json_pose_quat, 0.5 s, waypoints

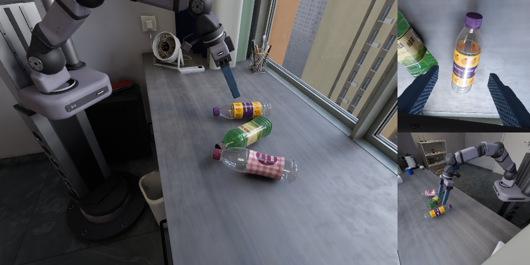R 643 266 890, 35 25 -90, -57 82 0, 82. Camera 860 -346 1219, -38 67 -64, 86 50 1
{"arm": {"position": [0.643, 0.266, 0.890], "rotation": [0.211, -0.292, 0.930, 0.067], "gripper": 0.082}}

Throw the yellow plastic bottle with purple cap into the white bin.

{"arm": {"position": [0.652, 0.273, 0.867], "rotation": [0.212, -0.291, 0.930, 0.067]}}
